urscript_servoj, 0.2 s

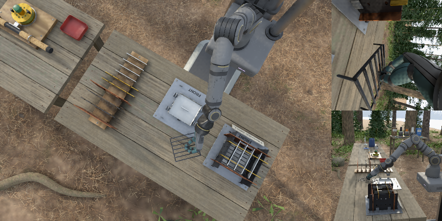R joints 17 44 33 95 44 -21 -113, 662 60 905, 53 -45 -72, 71 69 9, 0, tips 13 34 104, 18 43 105, 7 44 105. Torso joints 525. Base. Camera 694 -37 1919, -12 -7 -99, -51 86 0
servoj([0.3021, 0.7629, 0.5791, 1.6598, 0.7676, -0.3725, -1.9762])
rq_move(255)
set_thumb([0.013, 0.034, 0.104])
set_index([0.018, 0.043, 0.105])
set_middle([0.007, 0.044, 0.105])
set_torso([0.525])
set_base([0.000, 0.000, 0.0000])

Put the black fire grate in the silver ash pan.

servoj([0.2706, 0.6616, 0.5610, 1.8154, 0.9453, -0.5773, -1.9311])
set_thumb([0.020, 0.067, 0.084])
set_index([0.015, 0.020, 0.092])
set_middle([0.004, 0.032, 0.098])
